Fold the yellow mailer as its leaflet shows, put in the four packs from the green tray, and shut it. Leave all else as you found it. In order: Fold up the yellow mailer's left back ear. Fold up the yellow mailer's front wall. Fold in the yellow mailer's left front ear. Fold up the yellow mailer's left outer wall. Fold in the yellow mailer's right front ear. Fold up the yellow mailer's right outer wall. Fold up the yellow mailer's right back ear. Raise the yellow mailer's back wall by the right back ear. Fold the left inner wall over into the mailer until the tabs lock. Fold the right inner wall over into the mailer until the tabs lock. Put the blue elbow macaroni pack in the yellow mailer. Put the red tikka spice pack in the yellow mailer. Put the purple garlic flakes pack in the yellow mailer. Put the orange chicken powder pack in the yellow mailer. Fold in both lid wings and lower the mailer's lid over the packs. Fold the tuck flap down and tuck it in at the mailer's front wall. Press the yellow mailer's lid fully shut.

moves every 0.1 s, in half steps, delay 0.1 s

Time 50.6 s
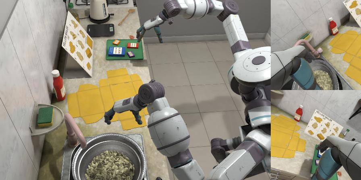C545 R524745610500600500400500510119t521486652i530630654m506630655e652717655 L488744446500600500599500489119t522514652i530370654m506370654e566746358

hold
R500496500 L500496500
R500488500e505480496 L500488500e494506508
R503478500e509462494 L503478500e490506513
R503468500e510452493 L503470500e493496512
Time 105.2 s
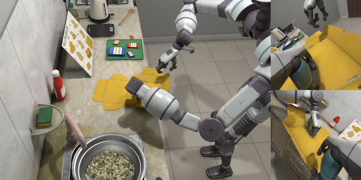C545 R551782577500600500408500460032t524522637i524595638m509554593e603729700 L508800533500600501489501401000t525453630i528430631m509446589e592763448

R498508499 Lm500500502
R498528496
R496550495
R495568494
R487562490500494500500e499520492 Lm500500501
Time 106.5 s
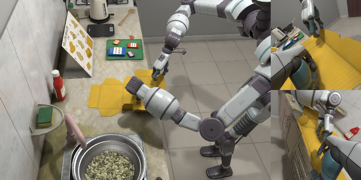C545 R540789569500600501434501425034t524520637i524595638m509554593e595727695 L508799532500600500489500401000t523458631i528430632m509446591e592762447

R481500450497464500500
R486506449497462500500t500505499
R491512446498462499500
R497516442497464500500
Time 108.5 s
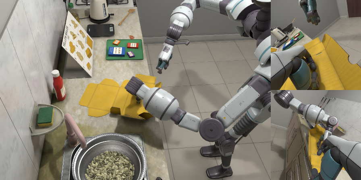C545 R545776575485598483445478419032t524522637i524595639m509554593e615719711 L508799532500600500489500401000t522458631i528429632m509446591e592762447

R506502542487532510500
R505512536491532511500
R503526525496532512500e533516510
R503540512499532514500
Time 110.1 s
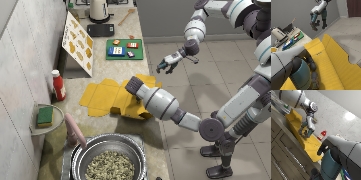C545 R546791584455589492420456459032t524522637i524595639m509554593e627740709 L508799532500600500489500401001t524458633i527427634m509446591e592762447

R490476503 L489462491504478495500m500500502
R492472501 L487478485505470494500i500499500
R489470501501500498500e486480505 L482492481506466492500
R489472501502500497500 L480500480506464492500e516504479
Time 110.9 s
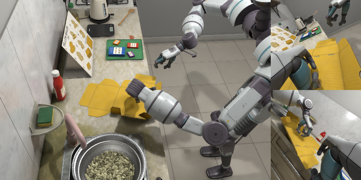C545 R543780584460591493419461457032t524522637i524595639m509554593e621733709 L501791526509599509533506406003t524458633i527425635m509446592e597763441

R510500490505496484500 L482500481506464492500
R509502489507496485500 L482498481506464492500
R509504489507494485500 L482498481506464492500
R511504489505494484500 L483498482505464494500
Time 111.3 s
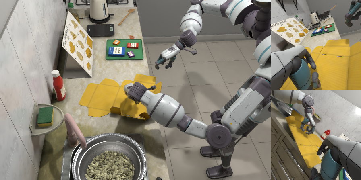C545 R545780582471595496416472452032t524522637i524595639m509554593e617733707 L497790522512598517558507419003t524458633i527425635m509446592e600764438

R510502490504496485500 L483498482505464494500
R510502490504496485500 L482496481506464492500
R509502492504496488500 L482498481506464492500
R505502494 L483500482506464492500
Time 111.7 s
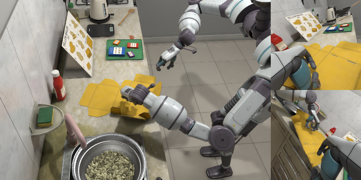C545 R548780580481598499416483449032t524522637i524595639m509554593e613732705 L494789518512596525578506438003t524458633i527425635m509446592e604766436

L483498482505464494500
L483496482505464494500
L483496482506464492500
L485500481504466491500
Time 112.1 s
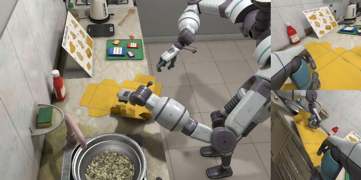C545 R548781579482598499416485448032t524522637i524595639m509554593e612733705 L490788514510594532593503462003t524458633i527425635m509446592e606768436

L485498483503470492500
R500502500 L492498491502482497500
hold
L500502500
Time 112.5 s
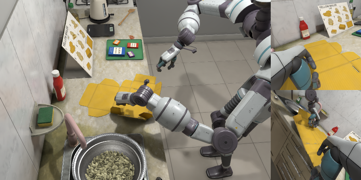C545 R548781579483598499416485448032t524522637i524595639m509554593e612733705 L487788512508593537598500479003t524458633i527425635m509446592e607769436

hold
hold
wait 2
R502502501
hold
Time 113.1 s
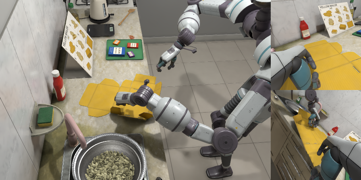C545 R548781579482598499416485448032t524522637i524595639m509554593e612733705 L487788512508593537598500479003t524458633i527425635m509446592e607768436

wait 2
Lt500501502i499498503
Lt500509509i497487513
Lt500530519i495468519
Lt497545517i496456513
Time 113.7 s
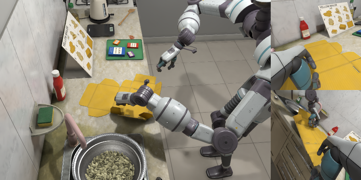C545 R548781579482598499416485448032t524522637i524595639m509554593e613733705 L487788512508593537598500479014t524464640i524415646m509446592e607768436

Lt500542507i498464503
Lt499524499i500481498
Lt499510498i501492498
Lt498505499
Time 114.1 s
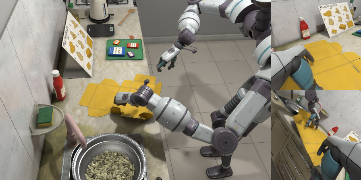C545 R548781579482598499416485448032t524522637i524595639m509554593e613733705 L487788512508593537598500479081t523510652i521373653m509446592e607768436

hold
hold
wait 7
L502514501
L502528501
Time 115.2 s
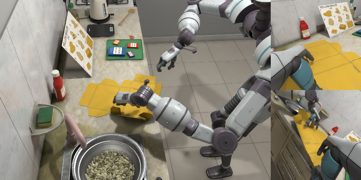C545 R548781579482598499416485448032t524522637i524595639m509554593e613733705 L487788512508593537598500479086t521514652i522370653m509446592e607769436

L503534500
L501528498
L500524500
L503518502500498500500
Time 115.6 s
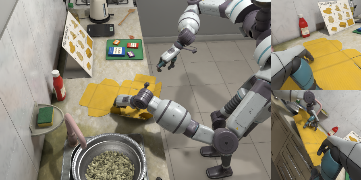C545 R548781579483598499416485448032t524522637i524595639m509554593e612733705 L488795512508593537598500479086t521514652i522370653m509446592e609771437

L514514511500494500500e514506495
L528514519500490500500i499500500
L537514524499488502500t500498500
L542514527500488500500
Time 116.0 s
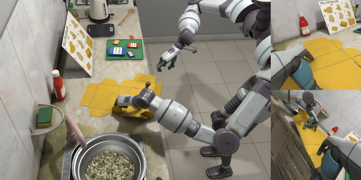C545 R549781579482598499416485448032t524522637i524595639m509554593e613733705 L491795514506593537599500484087t522515651i522370652m509446592e612772436

L542514527500486500500i499501500
L542514527499486502500t499498501
L541514529500486503500t498498501i499503501
L542514530502486501500
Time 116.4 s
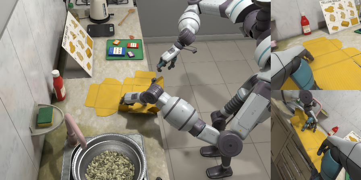C545 R549781579483598499416485448032t524522637i524595639m509554593e613733705 L500795520503593537600500494087t523515651i522369652m509446592e617777437

L542514527500486500500t498497500
L538516526499488502500i499503500
L524522518499492502500i500504501
L511530509i500505501
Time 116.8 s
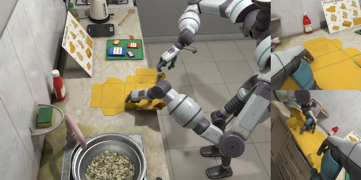C545 R549781579482598499416485448032t524522637i524595639m509554593e613733705 L507795525499593537600500503087t522515651i521369652m509446592e621781439

R497500500 L505532504t499495501i500507502
Lt499494501i499509503
Lt498494501i499512503
Li499514504
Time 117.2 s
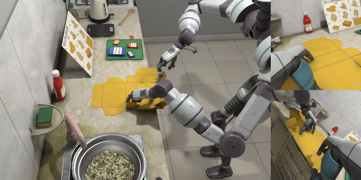C545 R549781579482598499416485448032t524522637i524595639m509554593e613733705 L508795525500593537600499503086t523514651i523368652m509446592e621781439

Li498516504
Lt497494501i499517504
Li499519505
hold
Lt496494501
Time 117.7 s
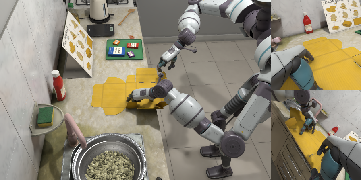C545 R549781579482598499416485448032t524522637i524595639m509554593e613733705 L508795525499593537600500503086t523514651i522370653m509446592e621781439

Li498518504
hold
hold
L504532505t496493501
hold
Lt496493501
hold
hold
hold
Lt495493501
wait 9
R496506499 Li500516504
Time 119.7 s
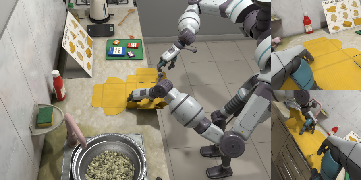C545 R549781579482598499416485448032t524522637i524595639m509554593e613732705 L507795526499593537600500504086t521514651i521372653m509446592e621781439

R496522499
R491542498
R485558496
R478562496500498500500e497520490
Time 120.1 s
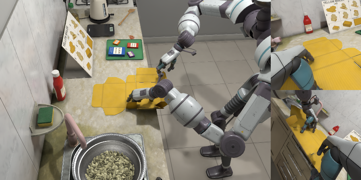C545 R548788579483598499416485448032t524522637i524595639m509554593e613736704 L507795525499593537600500504086t521514651i522372653m509446592e621781439

R464546495502494501500
R452522493502490501500
R456496492504480505500
R467478487506472509500
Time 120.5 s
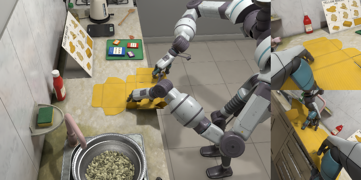C545 R540794577481598500421484440033t524522637i524595639m509554593e610737702 L507795525499593537600500504086t521514651i522372653m509446592e621781439

R475472483507468510500
R477476477507466510500
R479480471508466506500 Li499516503
R481484465508466503500
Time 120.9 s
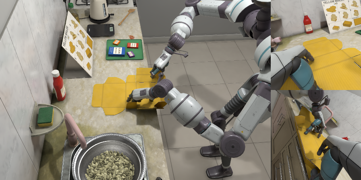C545 R535788573473596499440483422033t524521637i524595639m509554593e605733701 L507795526499593537600500504086t521514651i522372653m509446592e621781439

R485488461509466502500e455476480
R485492461510466500500t500501499e451476475
R490498457511466499500
R496504456510466497500
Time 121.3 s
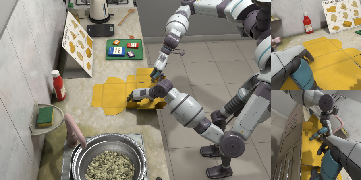C545 R533786564472596499463488408033t524521637i524595639m509554593e596729695 L507795526499593537600500504086t521515651i521372653m509446592e621781439

R502508454510466497500 Li500516504
R507512452508466499500
R515520451508468499500
R524526453508470499500
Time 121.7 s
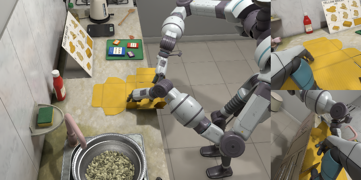C545 R535788554472596499488495401033t523522636i524595639m509554593e586728688 L507795526499593537600500504086t521515651i522372653m509446592e621781439

R526528462507478498500
R524524475504488498500 Lt496493500
R510502497501494498500
R494476521e505474516
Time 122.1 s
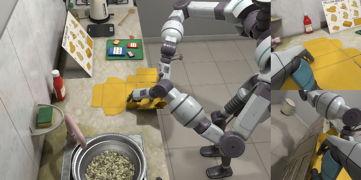C545 R540792548473596499499499400032t523522636i524595639m509554593e583729683 L508795525499593537600500504086t522515651i522371653m509446592e621781439

R489450544500500500500 Lt498493501
R493440562 Lt497493501
R504446574497506498500 Lt496493501
R512460577492512497500 Lt497493501
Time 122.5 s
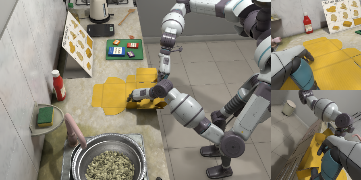C545 R540780561472596499498498400032t523522636i524595639m509554593e590720694 L508795525499593537600500503086t522515650i522372653m509446592e621781439

R509474567486520495500
R499484554483526492500
R492494544482528491500 Lt497493501
R489496537480528493500 Li499516503
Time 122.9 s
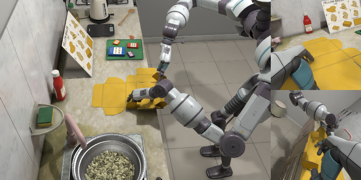C545 R541775573476597492480487403032t523522636i524595639m509554593e604717705 L508795525499593537600500503086t522515650i522372653m509446592e621781439

R490496536481528495500
R489496537481530495500
R489500537482530494500
R489502534481530495500
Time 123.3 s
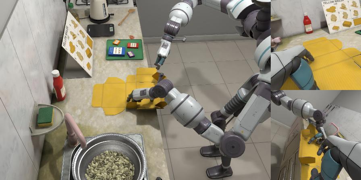C545 R539774581478596483458475413032t523522636i524595639m509554593e616715712 L508795525499593537600500503086t522515650i522372653m509446592e621781439

R491510531482530497500
R494518528484532501500
R494526521488532503500e534512511
R496536515492532507500
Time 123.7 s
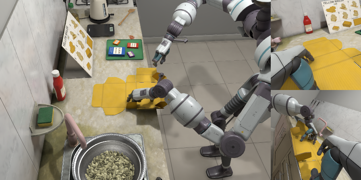C545 R538777586474594477439466429032t523522636i524595639m509554593e624716715 L508795525499593537600500503086t522515650i522372653m509446592e621781439

R499550504496530512500
R501560496499528514500
R499558492502526514500
R499552492503524512500
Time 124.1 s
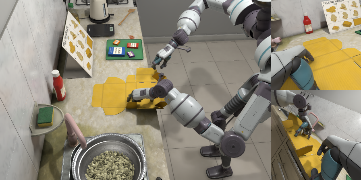C545 R538787587462591482429459443032t523522636i524595639m509554593e628729713 L508795525499593537600500503086t522515650i522372653m509446592e621781439

R499534494503516510500
hold
R496506499
R496504499
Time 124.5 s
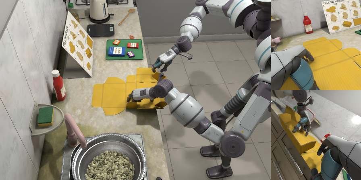C545 R538791586457589486427456448032t523522636i524595639m509554593e629735711 L508795525499593537600500503086t522515650i522372653m509446592e621781439

hold
hold
R494504501
R493504500
hold
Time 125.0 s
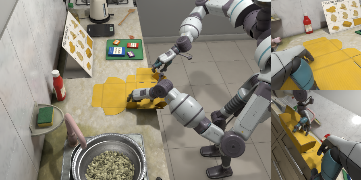C545 R538791586457589486427456448032t523522636i524595639m509554593e629735711 L508795525499593537600500503086t522515650i522372653m509446592e621781439

hold
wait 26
R497524500494496495500
R494544501489494491500
R491550498486492489500
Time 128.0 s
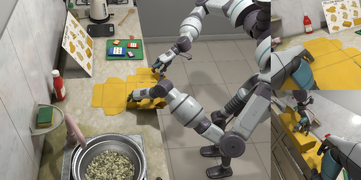C545 R538795586459590483427456448032t523522636i524595639m509554593e629736711 L508795525499593537600500503086t522515650i522373653m509446592e621781439

R485546493486492492500e494510495
R474532485491496496500
R464516478
R457506474
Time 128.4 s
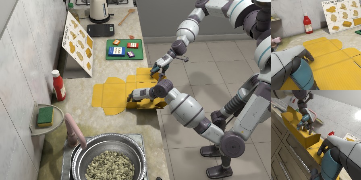C545 R535802583464590474427455448032t523522636i524595638m509554593e626739709 L508795525499593537600500503086t522515650i522373653m509446592e621781439

R459502474503498500500
R470482480508496503500
R485458483511496509500
R495440481517494513500
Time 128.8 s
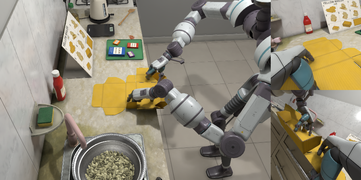C545 R528799578462590476429456445033t523522636i524595639m509554593e620740706 L508795525498593537600500503086t522515650i521373653m509446592e621782439

R495440474522492514500
R496454469523484510500e457472490
R498470470524476505500e455462493
R498484476522470501500e456456494
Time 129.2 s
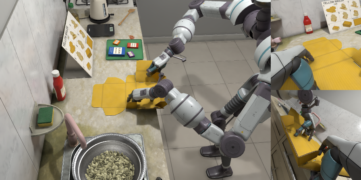C545 R528788573455588486439458432034t524521637i524595639m509554593e612735704 L508795525498593537600500504086t522515650i521373653m509446592e621781439

R499494482518468496500
R498496483516466495500
R499496482516464495500
R497496480519464495500t498502499
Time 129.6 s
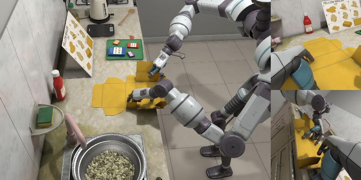C545 R529787569458590488458469415034t525521637i524595639m509554593e604725702 L508795525498593537600500504086t522515650i521373653m509446592e621781439

R495496481519466495500
R493500480519468489500
R490502480519470485500
R482504481521472479500
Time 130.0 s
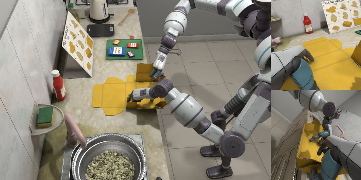C545 R529787565465593491480483404033t525521637i524595639m509554593e592714697 L508795525498593537600500504085t522515650i521373653m509446592e621781439

R477506480521476473500
R476506479522478471500t497501499e429460441
R477508480522480471500e431472435
R477508480522480471500
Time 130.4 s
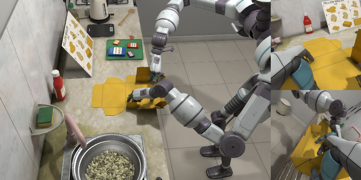C545 R527788562482598502496501400033t524522636i524595639m509554593e578706685 L508795526498593537600500504085t522515650i521373653m509446592e621781439

R477510480521480473500
R476508479521480476500 Li500515504
R478506483518482476500t497501500
R482490504504494485500
